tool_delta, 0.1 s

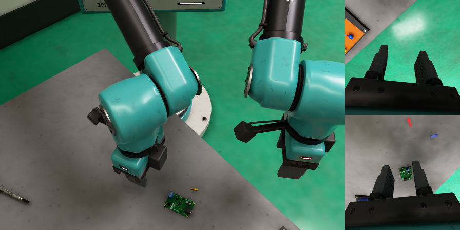R -55 600 305, 3 100 -1, 44 0 90, 36. L 215 565 311, 0 100 0, 15 0 99, 50. Camera 685, 0 81 59, 100 0 0

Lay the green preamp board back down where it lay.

R521497469499500500514 L500500500
